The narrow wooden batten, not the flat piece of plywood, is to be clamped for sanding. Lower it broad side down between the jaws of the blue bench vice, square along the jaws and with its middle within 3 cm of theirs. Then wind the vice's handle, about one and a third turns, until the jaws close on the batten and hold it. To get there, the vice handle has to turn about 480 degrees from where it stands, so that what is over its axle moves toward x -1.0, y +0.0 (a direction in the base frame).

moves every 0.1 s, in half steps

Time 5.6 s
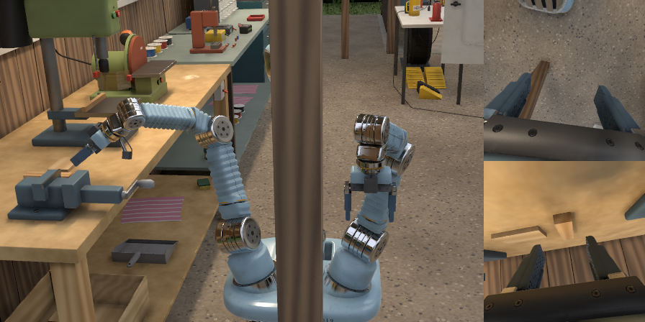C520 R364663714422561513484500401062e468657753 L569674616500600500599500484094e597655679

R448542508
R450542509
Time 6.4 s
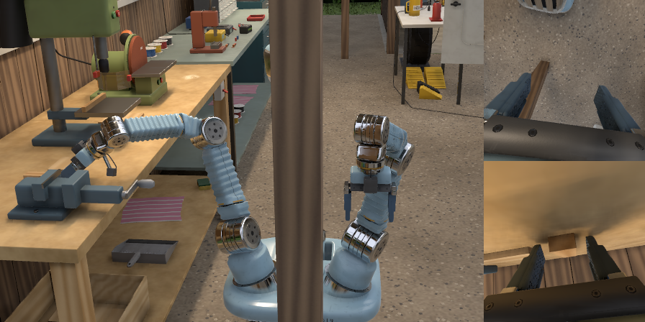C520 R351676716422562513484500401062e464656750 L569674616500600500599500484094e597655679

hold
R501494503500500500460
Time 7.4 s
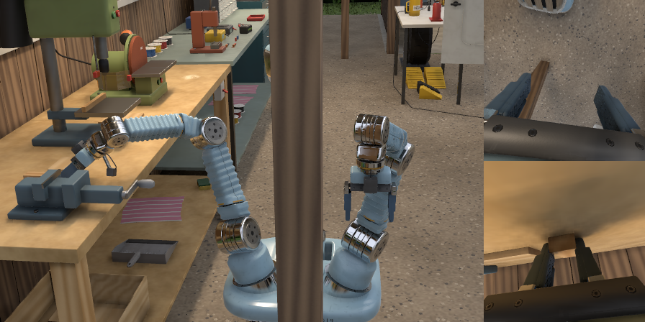C520 R351676716422562513484500401033e464656749 L569674616500600500599500484094e597655679

R505440493500500506500e493502497 L457498518479518494496
R508410484500498511500 L425496529464530488500
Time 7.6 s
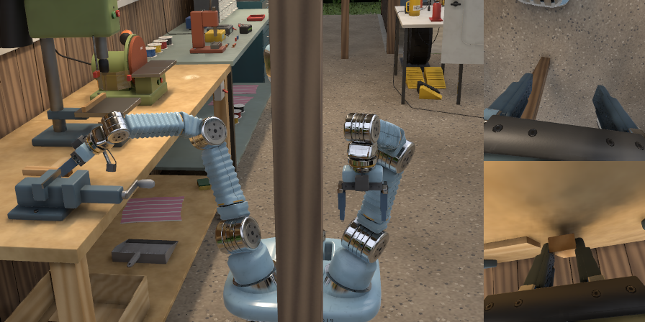C520 R352669715421560513484500401033e463656749 L564674618503600492597496477090e598654682

R512396468500494511500 L407494536456538488497
R522396442500480504500 L395494540451542484500
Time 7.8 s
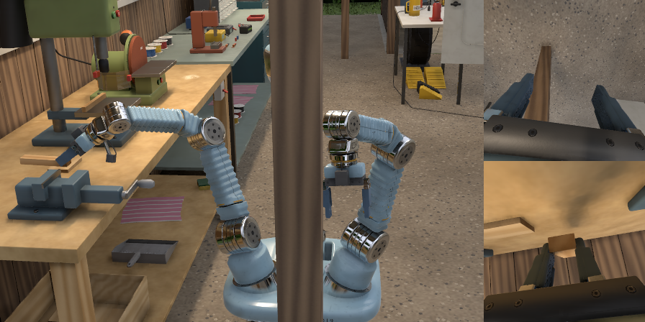C520 R353659711419557511487500401033e462656748 L554674621506597476593486465087e599653687

R530408420500464496500 L393494539450544485500
R532432416498448493500 L392492538450544485500
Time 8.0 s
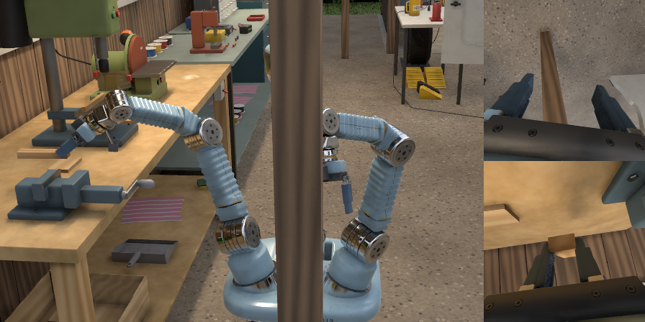C520 R355653705419559503496500400033e460656745 L546674624507593463588477458087e600652691

R529456423500440496500 L391490540450544485495
R523476440498434499500 L388490541450544485500
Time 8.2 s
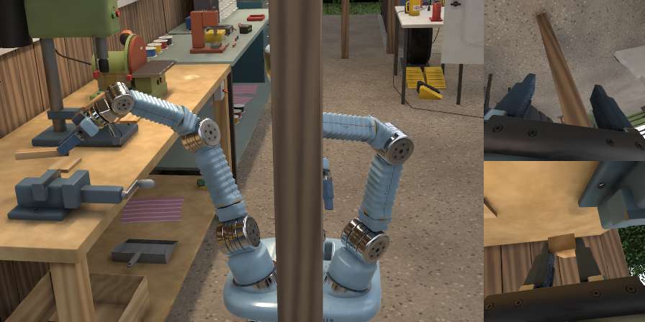C520 R359648696422561483521500402033e458656744 L533673628504583444577462449082e599652693

R518488451497432501500 L386490542450544485497
R517492460497430503500 L386490542450544485500
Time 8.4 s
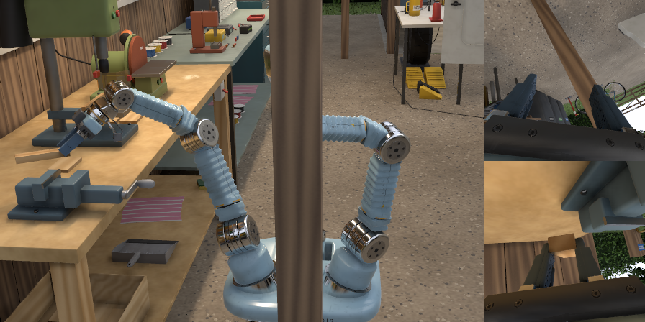C520 R360647691428560465542499409033e456658747 L522672632499572431567449446079e598651694

R519494462499432504500 L387488545450544485497
R522494464499432504500e452528520 L387488545451544484500
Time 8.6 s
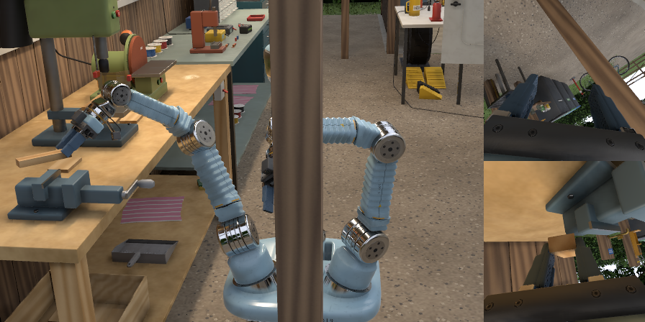C520 R362647688437559450562499421033e453660750 L511671637491560420556437447076e595651694

R523496462497432501500e441530508 L387488545451542484500
R525498462497430501500 L384490546450542485500
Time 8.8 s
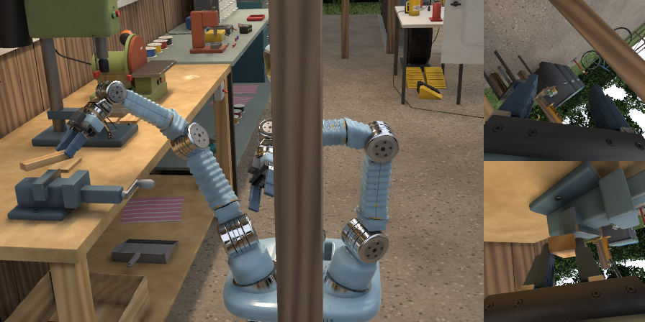C520 R364647684450559436578499437033e448663751 L500670641483547413545426451076e591650694

R525498462499430502500 L382488547450544485495
R525498467499436504500 L383488550450544485500
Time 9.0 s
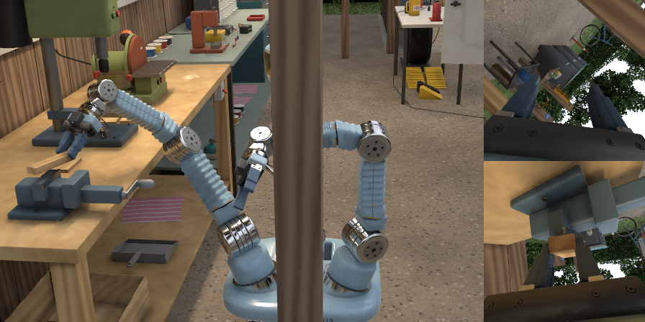C520 R366647681466558426590499457033e442665749 L488669646472533410534416458071e586650694

R524496471499444504500 L385488551451544484497
R519496477497456501500 L384488552451544484500
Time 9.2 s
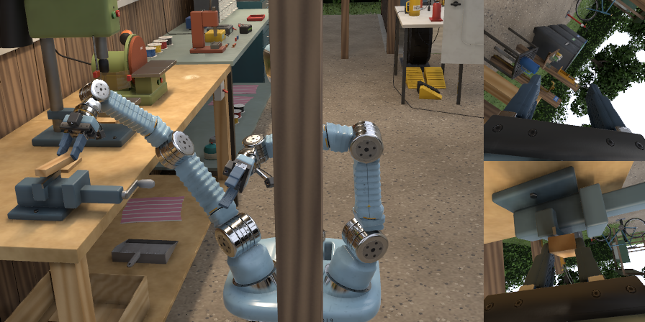C520 R368647678479558421597500474033e436668745 L477669651460520410524408469068e581650694

R515496482499468502500 L384488552450544485500
R510498491500482500500 L383488554450544485500
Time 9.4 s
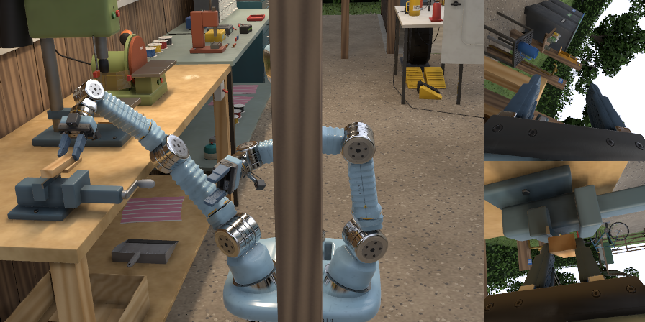C520 R369647676487557419599500484033e432669740 L465668656448508415516403481068e575651694

L384490557450544485495
L392490553453542484500
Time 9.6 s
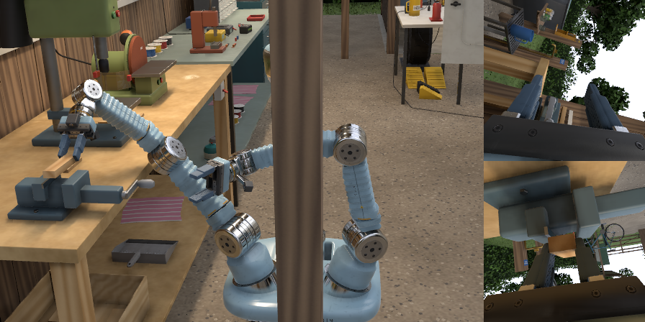C520 R369647676488557419599500485033e431670738 L456667660440500420510401492063e570651693

L401492548456538486500
L421492539466530489500
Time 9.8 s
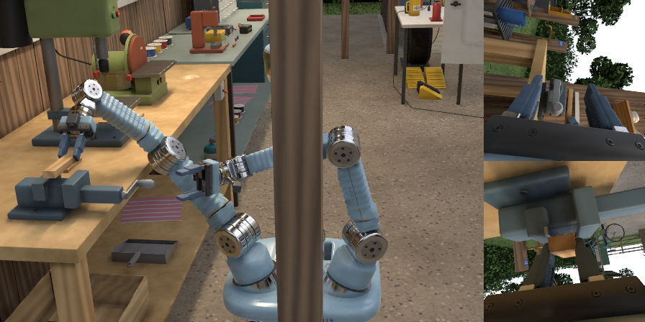C520 R369647676488558419599500485033e431670738 L444667666428491432504400509063e565653693

L444494528474522495500
L472492513486512497500
